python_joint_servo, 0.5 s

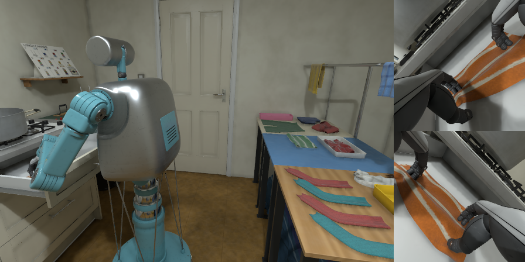R joints 60 24 -79 97 20 -75 73, 519 -63 783, -1 0 -100, 100 5 -1, 49, tips 16 21 124, 20 86 124, 4 83 124. L joints 35 20 -46 103 5 -83 51, 510 114 786, -1 0 -100, -100 -5 1, 49, tips 15 -17 124, 21 -81 125, 4 -82 124. Torso joints 281. Base. Camera -470 887 1322, 22 -93 -29, -97 -23 0
right.servo_j([1.043, 0.414, -1.377, 1.688, 0.353, -1.314, 1.266])
right.gripper.move(0.049)
right.move_thumb(0.016, 0.021, 0.124)
right.move_index(0.020, 0.086, 0.124)
right.move_middle(0.004, 0.083, 0.124)
left.servo_j([0.610, 0.351, -0.805, 1.801, 0.095, -1.452, 0.885])
left.gripper.move(0.049)
left.move_thumb(0.015, -0.017, 0.124)
left.move_index(0.021, -0.081, 0.125)
left.move_middle(0.004, -0.082, 0.124)
torso.move(0.281)
base.move(0.000, 0.000, 0.000)

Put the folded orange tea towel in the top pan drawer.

right.servo_j([1.042, 0.413, -1.378, 1.683, 0.357, -1.311, 1.264])
right.gripper.move(0.019)
right.move_thumb(0.015, 0.036, 0.122)
right.move_index(0.021, 0.069, 0.124)
right.move_middle(0.004, 0.073, 0.124)
left.servo_j([0.611, 0.349, -0.804, 1.797, 0.099, -1.451, 0.884])
left.gripper.move(0.045)
left.move_thumb(0.015, -0.017, 0.125)
left.move_index(0.021, -0.077, 0.125)
left.move_middle(0.004, -0.078, 0.126)
